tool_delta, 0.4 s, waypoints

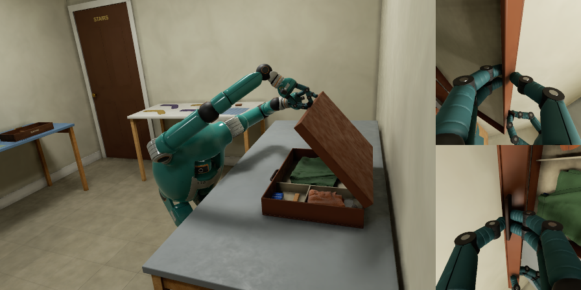R 365 302 1375, 76 61 -24, -56 79 23, 1, tips 0 -9 145, 12 9 146, -12 9 146. L 445 325 1554, 70 -19 -69, -19 -98 7, 7, tips 0 10 144, 12 -12 147, -12 -15 148. Base. Camera 1506, -3 31 95, 99 10 0

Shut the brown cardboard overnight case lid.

R501500500500500500499t500521488i500484492m500483491 L500500501501500499514t500509501i500493500m500497499 B500500500
